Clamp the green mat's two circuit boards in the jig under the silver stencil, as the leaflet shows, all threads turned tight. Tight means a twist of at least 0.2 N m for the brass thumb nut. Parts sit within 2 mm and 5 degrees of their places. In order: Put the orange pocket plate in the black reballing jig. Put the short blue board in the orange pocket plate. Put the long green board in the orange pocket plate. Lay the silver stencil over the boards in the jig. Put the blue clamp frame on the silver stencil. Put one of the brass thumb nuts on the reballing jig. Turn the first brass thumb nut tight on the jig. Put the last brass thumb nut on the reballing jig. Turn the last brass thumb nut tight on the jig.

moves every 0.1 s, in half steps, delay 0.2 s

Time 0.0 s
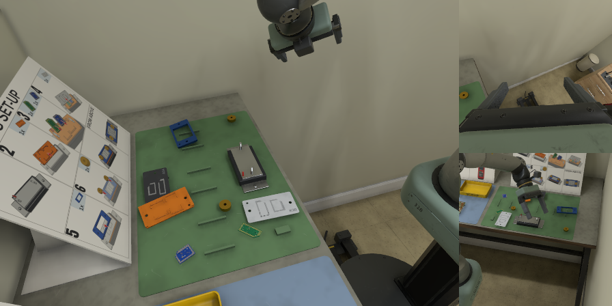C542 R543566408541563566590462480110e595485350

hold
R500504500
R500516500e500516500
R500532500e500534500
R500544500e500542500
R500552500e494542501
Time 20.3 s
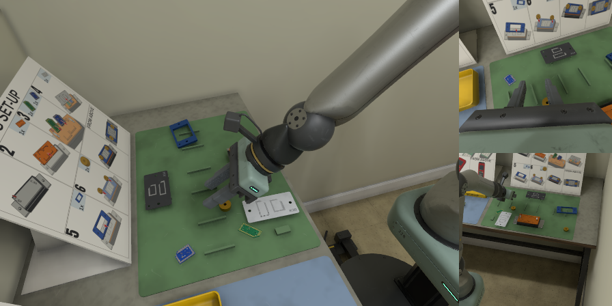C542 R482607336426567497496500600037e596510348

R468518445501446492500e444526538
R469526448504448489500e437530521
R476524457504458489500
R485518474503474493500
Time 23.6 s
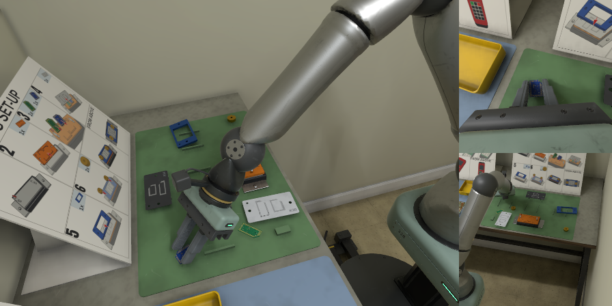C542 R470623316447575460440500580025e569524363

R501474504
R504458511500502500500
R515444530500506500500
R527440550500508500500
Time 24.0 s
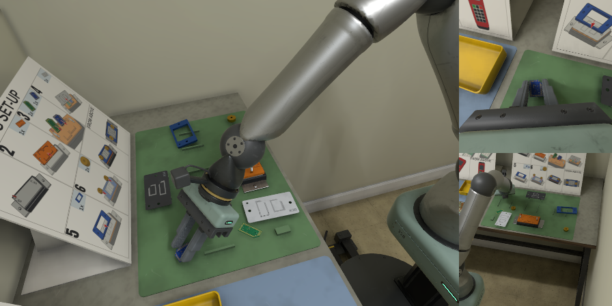C542 R470621316447575460440500580025e570523361

R536450569500512500500
R540464582500516500500
R544478590500516500500
R548488591500516498500
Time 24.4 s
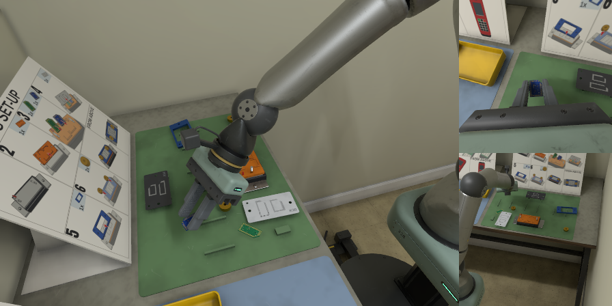C542 R475609327444575464446500584025e583516359

R548496593500518498500
R548502593500518500500
R546510594500516500500e536492506
R546516592502516500500
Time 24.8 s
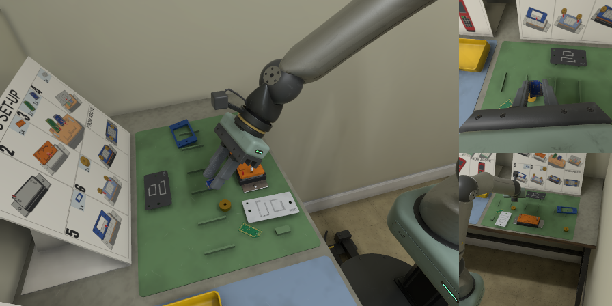C542 R486605347440575471457500591025e596511358

R543522586502516500500
R539526576500514500500
R530530560500510498500
R521530537500508498500
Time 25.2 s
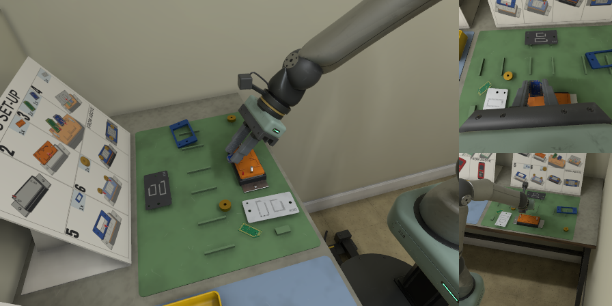C542 R496608367437575480469500595025e603510359

R509524519
R503516506
hold
hold
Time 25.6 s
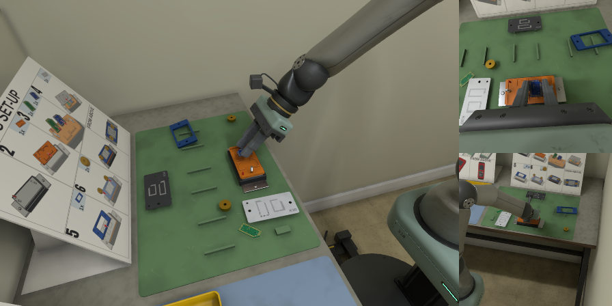C542 R501614377436575483475500597025e603511364

hold
R498502500
hold
R498502502
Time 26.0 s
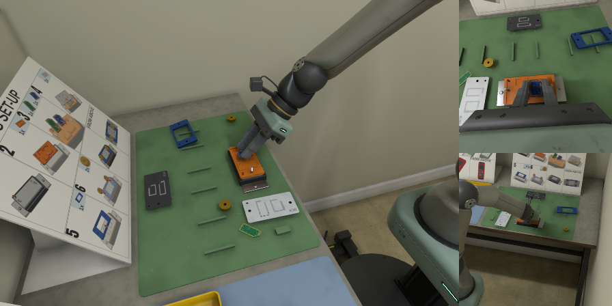C542 R501615377436575483475500597025e602511364

R498504502
R500506500
R500504500
R500504500
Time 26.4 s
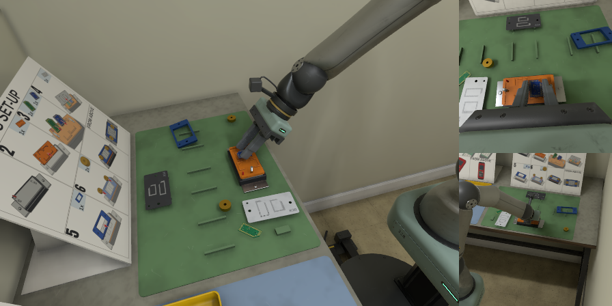C542 R500616377436575483475500597025e602512365

R500504500
R500504500
hold
hold
